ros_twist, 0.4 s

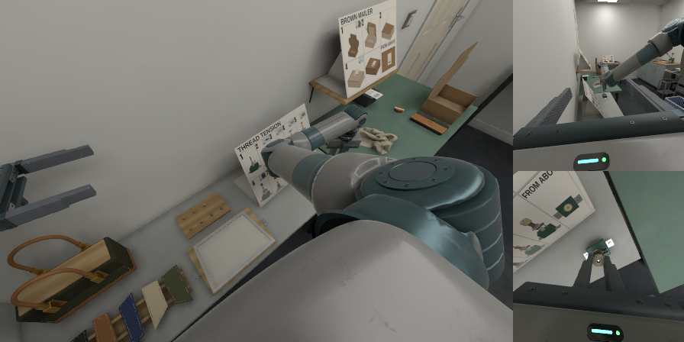R 361 -699 99, 0 0 -100, -61 -79 0, 24. L 539 65 491, -15 -99 -7, -98 14 11, 128. Camera 113 -47 832, 47 -38 -80, -63 -78 0

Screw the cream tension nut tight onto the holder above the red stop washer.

right_twist: {linear: {x: 0.000, y: 0.001, z: -0.001}, angular: {x: 0.00, y: 0.00, z: -0.34}}
right_gripper: {position: 0.000}
left_twist: {linear: {x: 0.000, y: -0.001, z: 0.000}, angular: {x: 0.00, y: 0.00, z: 0.00}}
left_gripper: {position: 0.128}
